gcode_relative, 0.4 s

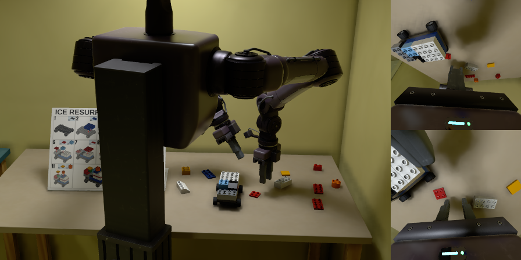R 478 -193 54, 0 0 -100, 96 -27 0, 29. L 483 -94 123, -6 -57 -82, 100 -10 0, 0. Base. Camera -1073 -580 852, 86 36 -36, 39 -92 0

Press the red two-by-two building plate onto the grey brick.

T1 G91 G1 X0.1 Y-0.9 Z-0.2 A0.0 B-0.3 C0.2 S29.5
T2 G91 G1 X-2.3 Y0.0 Z0.6
